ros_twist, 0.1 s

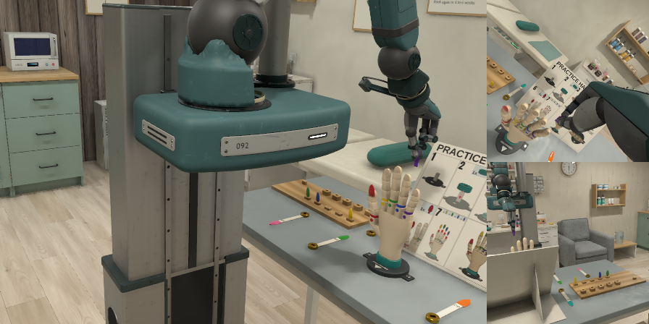R 44 502 302, 0 5 -100, 0 100 5, 0, tips 15 40 124, 16 55 125, 7 44 69. Base. Camera 677 -372 587, -79 53 -31, 54 84 5

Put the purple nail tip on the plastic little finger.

twist: {linear: {x: 0.000, y: 0.000, z: 0.000}, angular: {x: 0.00, y: 0.00, z: 0.00}}
gripper: {position: 0.000}
thumb: {thumb_x: 0.000, thumb_y: 0.000, thumb_z: 0.000}
index: {index_x: 0.000, index_y: 0.000, index_z: 0.000}
middle: {middle_x: 0.000, middle_y: 0.000, middle_z: 0.000}
cmd_vel: {linear: {x: 0.019, y: 0.000}, angular: {z: 0.00}}
